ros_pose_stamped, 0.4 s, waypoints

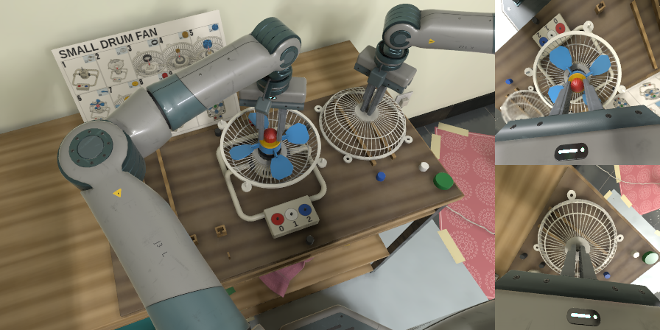R 641 -245 92, 0 0 -100, -87 -50 0, 9. L 601 55 168, 0 0 -100, 43 90 0, 30. Base. Camera 150 250 849, 49 -15 -86, -33 -94 -2
right_pose: {position: {x: 0.6413, y: -0.2451, z: 0.0916}, orientation: {x: -0.865, y: 0.501, z: 0.000, w: 0.002}}
right_gripper: {position: 0.0092}
left_pose: {position: {x: 0.6014, y: 0.0548, z: 0.1680}, orientation: {x: -0.219, y: -0.976, z: 0.000, w: 0.001}}
left_gripper: {position: 0.0305}
base: {forward: 0.0000, left: 0.0000, turn_left: 0.000}

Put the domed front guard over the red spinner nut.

right_pose: {position: {x: 0.6413, y: -0.2451, z: 0.1016}, orientation: {x: -0.865, y: 0.501, z: -0.001, w: 0.002}}
right_gripper: {position: 0.0004}
left_pose: {position: {x: 0.6024, y: 0.0545, z: 0.1686}, orientation: {x: -0.231, y: -0.973, z: 0.000, w: 0.000}}
left_gripper: {position: 0.0424}
base: {forward: 0.0003, left: -0.0004, turn_left: 0.000}
